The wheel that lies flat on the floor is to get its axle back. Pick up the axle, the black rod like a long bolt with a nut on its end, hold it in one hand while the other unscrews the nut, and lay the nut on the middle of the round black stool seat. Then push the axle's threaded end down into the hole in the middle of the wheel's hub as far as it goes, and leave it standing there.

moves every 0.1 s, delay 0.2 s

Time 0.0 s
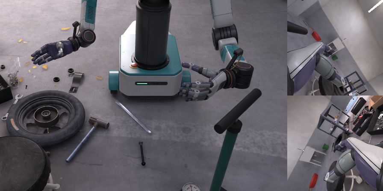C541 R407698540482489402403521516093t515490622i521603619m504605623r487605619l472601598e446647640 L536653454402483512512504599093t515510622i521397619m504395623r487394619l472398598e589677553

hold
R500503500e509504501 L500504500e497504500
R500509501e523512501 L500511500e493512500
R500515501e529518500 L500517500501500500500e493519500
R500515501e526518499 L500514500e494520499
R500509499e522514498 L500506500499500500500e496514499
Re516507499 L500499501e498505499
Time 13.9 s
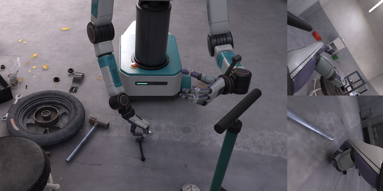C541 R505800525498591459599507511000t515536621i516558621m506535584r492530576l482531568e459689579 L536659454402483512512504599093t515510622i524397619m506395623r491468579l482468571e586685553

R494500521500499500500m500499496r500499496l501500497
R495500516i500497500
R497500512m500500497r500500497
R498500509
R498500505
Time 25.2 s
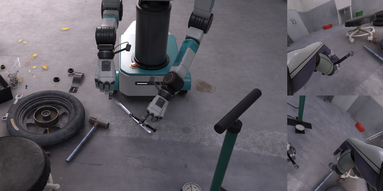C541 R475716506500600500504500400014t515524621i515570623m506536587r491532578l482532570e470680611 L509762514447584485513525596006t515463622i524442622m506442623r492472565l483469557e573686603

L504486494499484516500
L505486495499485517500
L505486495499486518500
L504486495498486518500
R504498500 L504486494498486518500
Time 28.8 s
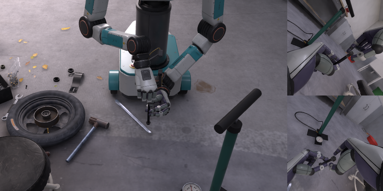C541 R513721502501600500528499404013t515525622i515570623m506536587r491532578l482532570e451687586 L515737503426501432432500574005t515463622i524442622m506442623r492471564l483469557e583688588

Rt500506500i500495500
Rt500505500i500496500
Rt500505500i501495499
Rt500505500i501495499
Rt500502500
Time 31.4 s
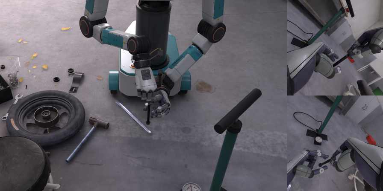C541 R513721502501600500528499404000t515535622i517561622m507533571r492528565l483531556e451687586 L515737503426501432432500574028t515473622i524431623m506431623r492470574l482469565e583688588

R500499500500499500500 L500500500t500502500m500499500r500499503l500499502
R499499500500494500500 L500505500i500499500l500499502
R499499500500488500500t504518493m500500499r500501498 L499510500
R500499500500485499500 L499514500
R500499500500484499500 L500517500
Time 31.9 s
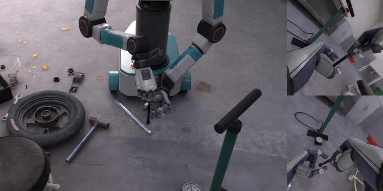C541 R513721502501600500536500407000t515535622i517561622m507533570r492529564l483531556e447686583 L515739503426501432432500574030t514475622i524430623m506430623r492469578l482467570e581688586

R500499500500485500500 L500520500
R500499500500485500500 L500523500
R500499500500485500500 L499520500
R500499500500486500500 L499516500
R500499501500491500500 L500513500
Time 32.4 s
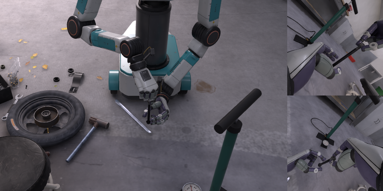C541 R513721502501600500562499421000t516534622i517561622m507533570r492529564l483531556e436683575 L514750503426500432432500574031t514475622i524430623m506430623r492468578l482467570e573690580

R499499500 L500511500
L500506500
hold
hold
hold
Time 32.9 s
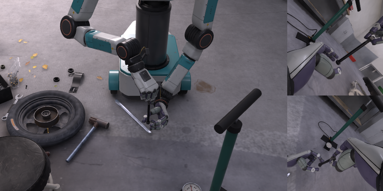C541 R513721502501600500568499426000t516534622i517561622m507533570r492529564l483531556e433682572 L514755503426501432432500574031t514475622i524430623m506430623r492468578l482467570e567690576

hold
hold
hold
hold
hold
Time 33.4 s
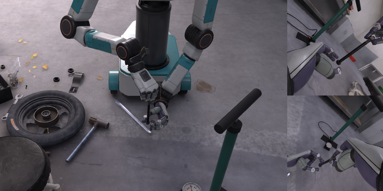C541 R513721502501600500568499426000t516534622i517561622m507533570r492529564l483531556e433682572 L514755503427501432432500573031t514475622i524430623m506430623r492468578l482467570e567690576

hold
hold
hold
L500499502501500499500
L499498503t501498500i500501500m500501500
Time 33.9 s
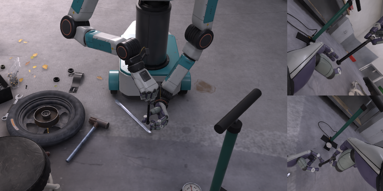C541 R513721502501600500568499426000t516534622i517561622m507533570r492529564l483531556e433682572 L514755503426501432432500574031t514475622i524430623m506430623r492468578l482467570e567690576

Lt501495500i500504500m500504500
Lm500504500
L501500500t500496500i500504500m500504500
Lt500496500i500504500m500504500
Lt500496500i500504500m500504500
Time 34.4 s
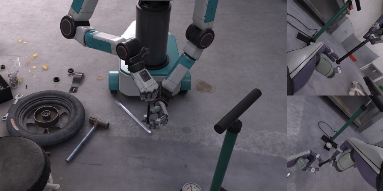C541 R513721502501600500568499426000t516534622i517561622m507533570r492529564l483531556e433682572 L514755504427502432432500573022t515470622i524434623m506434623r492468578l482467570e568690577

Lt500496500i500504499m500504500
Lt500496500i500504499m500504500
Lt500501500i500499500m500504500
Li500498500m500504500
Lm500504500
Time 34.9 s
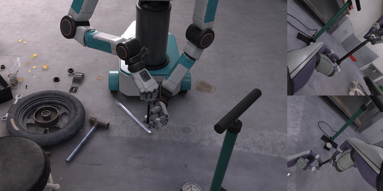C541 R513721502501600500568499426000t516534622i517561622m507533570r492529564l483531556e433682572 L514755504427502432432500574013t515467622i524438623m506440623r492468578l482467570e568690577

Lm500505500
Li500498500m500505500
Lt500499500m500503500
Lt500492498i499502500m500502499r500501498l501500500
Lt500498500i500499500m500501500r500500499l500500501
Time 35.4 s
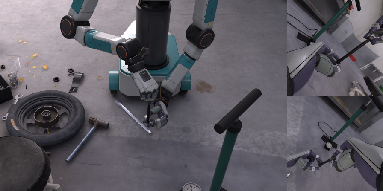C541 R513721502501600500568499426000t516534622i517561622m507533570r492529564l483531556e433682572 L514755504427502432432500574013t515468622i524435623m506447623r492468578l482467570e568690577

Lt500496500i500502500m500501500
Rt501518493 Lt500497499m500501499
Lt501489496i499505499m500505497r500501496l501501497
Lt502483493i498509498m499508496l502501496
Lt502485494m499506497r500501496
Li499511498r500501496l502500496
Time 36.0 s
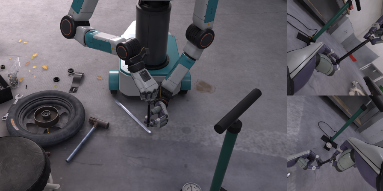C541 R513721502501600500568499426000t516534622i517561622m507533570r492529564l483531556e433682572 L514755504427502432432500573003t515462621i524434623m506452620r492469575l482468568e568690577

Lm500503499r500501496l501501496
Li499512497m500504499r500501496l501501496
Lr500501496l501501496
R500500500500498500500t502520493i503481494 Lt502486494r500501496l501500496
R501500500500492500500t502521492i503480494 Lr500501496
